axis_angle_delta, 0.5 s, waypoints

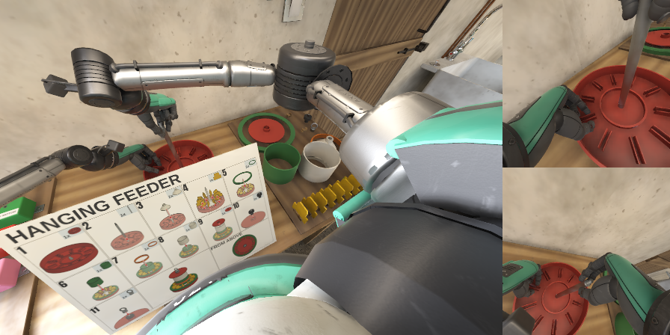R 529 -29 195, 3 -1 -100, 83 -56 3, 8, tips 14 35 125, 24 58 126, 5 57 125, -10 43 55, -22 42 51. L 568 46 28, -22 -36 -91, -87 48 2, 6, tips 15 -32 124, 16 -61 126, 6 -44 74, -9 -40 66, -22 -39 60. Base. Head -31 50. Camera 89 -40 517, 50 -33 -80, -52 -85 3

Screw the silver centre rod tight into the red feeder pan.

right position: -0.1 -0.1 0.0; rotation: 0.00 0.00 1.00 40.7; gripper: 2.4; thumb: 0.1 -0.7 0.0; index: 0.0 0.7 -0.1; middle: 0.1 0.9 0.0; ring: 0.0 -0.2 0.4; little: 0.0 -0.1 0.4
left position: 0.0 0.0 0.0; gripper: 0.5; thumb: 0.0 0.0 0.0; index: -0.1 0.0 -0.1; middle: 0.0 0.0 0.0; ring: -0.1 0.0 0.0; little: 0.0 0.0 0.0
base: 0.0 0.0 0.0
